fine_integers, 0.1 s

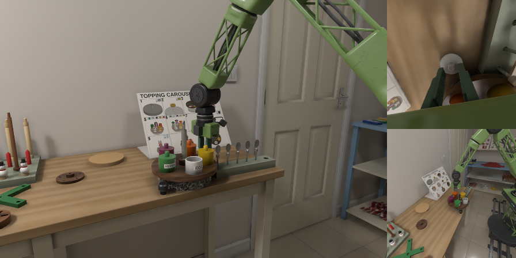R 785 18 37, 0 0 -100, -99 15 0, 28. Base. Camera 168 758 376, 66 -72 -23, -74 -67 0
78489,1830,3676,-20459,23806,-17,2839,0,0,0

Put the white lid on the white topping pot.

78607,2022,1676,-20464,23817,-6,2840,7,19,0
